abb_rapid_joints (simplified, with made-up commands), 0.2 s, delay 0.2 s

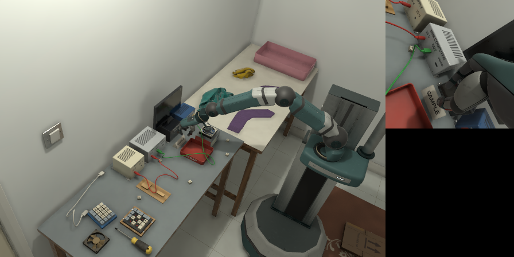R joints 72 54 70 15 -11, 295 -697 120, -9 -10 -99, 45 -89 5, 12, tips 15 28 124, 15 66 126, 6 44 74. Torso joints 617. Base. Camera 1482 -90 1388, -67 -32 -68, -51 85 10
MoveAbsJ [72.0,54.0,70.1,15.4,-11.1], v10, fine, tool0;
g_MoveTo 11.7;
Set_thumb [15.3,27.9,124.2];
Set_index [14.9,65.7,125.7];
Set_middle [6.5,43.6,74.1];
Set_torso [617.3];
Set_base [0.0,0.0,0.0];

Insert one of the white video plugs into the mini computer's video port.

MoveAbsJ [75.4,60.1,65.2,13.4,16.5], v150, fine, tool0;
g_MoveTo 12.0;
Set_thumb [15.1,28.1,124.2];
Set_index [14.7,66.5,126.4];
Set_middle [6.3,44.1,74.8];
